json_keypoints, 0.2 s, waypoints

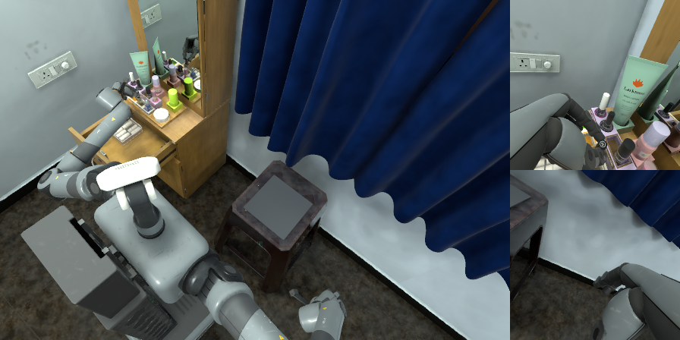R 339 -469 132, 0 0 -100, 97 -25 0, 96, tips 17 -13 122, 29 106 123, 6 107 125, -18 107 121. L 411 648 251, 71 -9 -70, 1 -99 15, 1, tips 16 -34 124, 24 -57 125, 6 -45 63, -13 -42 57. Base. Camera -47 -330 1365, 43 28 -86, 68 -72 11
{"right": {"points": [339.0, -469.2, 251.8, 282.4, -454.3, 132.1, 394.7, -483.3, 131.5], "thumb": [16.8, -12.7, 121.9], "index": [29.1, 106.0, 123.5], "middle": [5.6, 107.0, 124.6], "ring": [-18.0, 106.8, 121.1]}, "left": {"points": [325.7, 659.6, 334.5, 410.8, 638.1, 252.1, 410.5, 658.8, 249.1], "thumb": [15.7, -33.7, 123.6], "index": [24.4, -57.3, 125.2], "middle": [5.6, -44.8, 63.4], "ring": [-13.5, -41.7, 56.6]}, "base": [0.0, 0.0, 0.000]}

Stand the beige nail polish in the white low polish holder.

{"right": {"points": [338.8, -469.3, 251.8, 282.2, -454.4, 132.1, 394.5, -483.3, 131.6]}, "left": {"points": [330.2, 659.6, 329.4, 415.8, 639.0, 247.2, 415.4, 658.8, 244.4], "thumb": [17.2, -42.5, 121.4], "index": [23.5, -48.1, 121.8], "middle": [5.6, -44.9, 63.3], "ring": [-13.2, -41.0, 57.1]}}
